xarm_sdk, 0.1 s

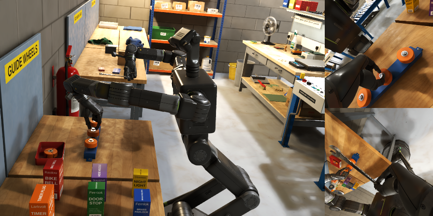R 337 -333 224, -1 100 0, 0 0 -100, 0, tips 16 40 124, 17 50 125, 6 45 63, -10 43 56, -22 42 51. L 490 54 82, 0 0 -100, 97 -24 0, 8, tips 16 -31 125, 15 -63 125, 7 -45 64, -10 -42 57, -22 -41 51. Base. Camera 372 1544 782, -12 -92 -36, -99 10 10
right.set_servo_cartesian([337.0, -333.0, 224.5, -90.0, 0.0, 0.3])
right.set_gripper_position(0)
right.move_thumb(15.8, 39.6, 123.5)
right.move_index(16.8, 50.2, 125.2)
right.move_middle(6.4, 44.6, 62.9)
right.move_ring(-10.0, 43.0, 56.0)
right.move_little(-22.1, 42.1, 50.6)
left.set_servo_cartesian([489.8, 54.4, 82.3, 179.9, -0.1, 76.2])
left.set_gripper_position(74)
left.move_thumb(15.8, -30.6, 124.5)
left.move_index(15.2, -63.0, 125.4)
left.move_middle(6.8, -44.8, 63.5)
left.move_ring(-9.9, -42.3, 56.6)
left.move_little(-22.1, -41.4, 51.1)
base.move(0.0, 0.0, 0.0)

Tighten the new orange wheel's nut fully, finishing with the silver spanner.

right.set_servo_cartesian([337.4, -332.3, 224.7, -90.1, -0.1, 0.3])
right.move_thumb(18.8, 69.3, 109.2)
right.move_index(23.1, 20.4, 108.9)
right.move_middle(6.5, 44.1, 63.2)
right.move_ring(-10.2, 42.4, 55.9)
right.move_little(-21.7, 42.1, 50.5)
left.set_servo_cartesian([489.8, 55.0, 81.9, 179.7, 0.3, 106.4])
left.set_gripper_position(101)
left.move_thumb(15.9, -28.4, 124.5)
left.move_index(14.7, -64.7, 125.4)
left.move_middle(6.8, -43.6, 69.1)
left.move_ring(-9.9, -40.7, 61.6)
left.move_little(-21.5, -39.9, 54.2)
